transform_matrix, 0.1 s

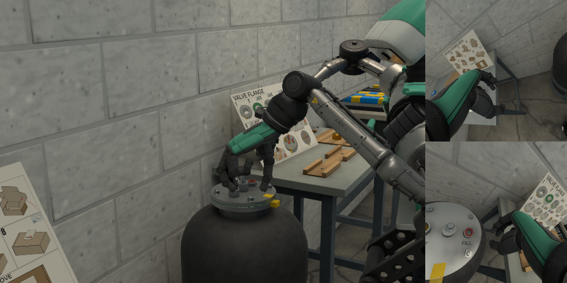R 477 -172 109, 0 -1 -100, 80 -60 0, 15, tips 15 32 125, 24 61 125, 6 62 125, -10 40 66, -22 39 59. L 340 401 230, -1 -1 -100, -99 -17 1, 44, tips 15 -17 125, 24 -76 125, 6 -77 125, -10 -40 66, -22 -39 60. Base. Camera 37 1283 567, 38 -89 -26, -92 -39 -3
right matrix: 0.596 0.803 0.001 0.477 0.803 -0.596 -0.006 -0.172 -0.004 0.005 -1.000 0.109; gripper: 0.015; thumb: 0.015 0.032 0.125; index: 0.024 0.061 0.125; middle: 0.006 0.062 0.125; ring: -0.010 0.040 0.066; little: -0.022 0.039 0.059
left matrix: 0.169 -0.986 -0.005 0.340 -0.985 -0.169 -0.010 0.401 0.009 0.007 -1.000 0.230; gripper: 0.044; thumb: 0.015 -0.017 0.125; index: 0.024 -0.076 0.125; middle: 0.006 -0.077 0.125; ring: -0.010 -0.040 0.066; little: -0.022 -0.039 0.060
base: 0.000 0.000 0.000

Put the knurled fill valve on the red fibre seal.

right matrix: 0.596 0.803 0.002 0.477 0.803 -0.596 -0.004 -0.174 -0.002 0.004 -1.000 0.109; thumb: 0.015 0.033 0.124; index: 0.023 0.062 0.125; middle: 0.006 0.061 0.125; little: -0.021 0.039 0.059
left matrix: 0.169 -0.986 -0.004 0.339 -0.986 -0.169 -0.008 0.399 0.007 0.006 -1.000 0.231; ring: -0.010 -0.040 0.067; little: -0.021 -0.040 0.059
base: -0.004 -0.034 -0.024
